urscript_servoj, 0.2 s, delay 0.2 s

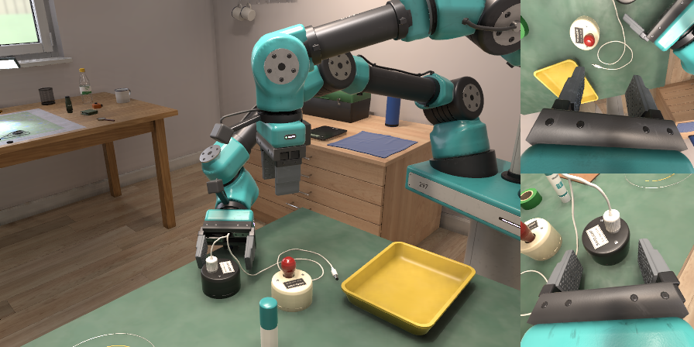R joints -4 69 55 72 37 67, 856 9 34, 50 79 -36, 84 -54 -1, 80. L joints -19 56 57 -19 75 -166, 776 85 205, 0 -2 -100, -19 -98 2, 59. Camera 1104 666 474, -42 -83 -36, -89 46 -3
servoj([-0.0779, 1.2130, 0.9618, 1.2567, 0.6518, 1.1640]) # right
rq_move(38) # right
servoj([-0.3250, 0.9697, 0.9882, -0.3265, 1.3081, -2.8982]) # left
rq_move(94) # left

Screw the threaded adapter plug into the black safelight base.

servoj([-0.0399, 1.0740, 1.1291, 1.2794, 0.6746, 1.1062]) # right
